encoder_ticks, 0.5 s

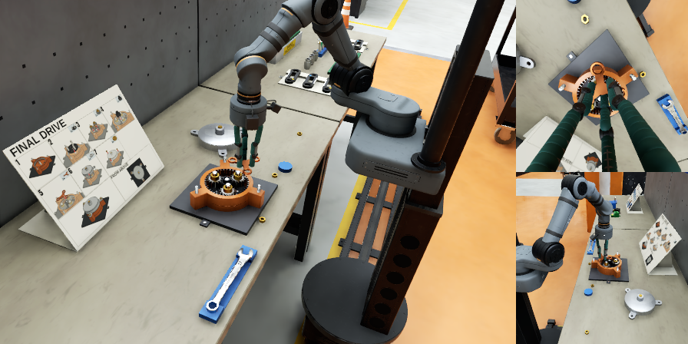R joints 13 -66 30 104 -14 54 -55, 429 257 127, -1 0 -100, -100 -5 1, 27. Torso joints 773. Base. Camera 63 1203 818, 26 -77 -58, -92 -37 8
2193,1298,2392,3233,1892,2661,1427,27,773,0,0,2048

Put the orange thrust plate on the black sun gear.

2132,1377,2493,3109,1882,2679,1444,22,773,0,0,2048
